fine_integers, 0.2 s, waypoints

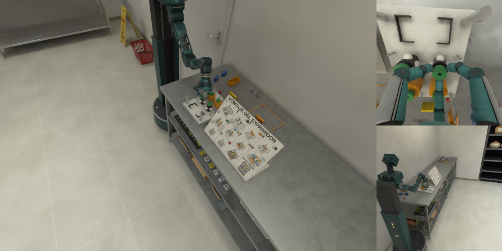R 637 -105 99, 0 0 -100, -87 50 0, 35, tips 0 -25 152, 23 13 152, -22 13 152. Base. Camera 1376 -753 1005, -50 36 -79, 54 84 3
63661,-10483,9855,-15770,27159,7,3465,0,-2473,15229,2281,1317,15204,-2234,1290,15239,0,0,0

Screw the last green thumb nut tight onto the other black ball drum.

63680,-10461,9826,-16006,27021,9,2955,0,-1973,15229,2351,1399,15196,-1834,1090,15239,10,0,-1
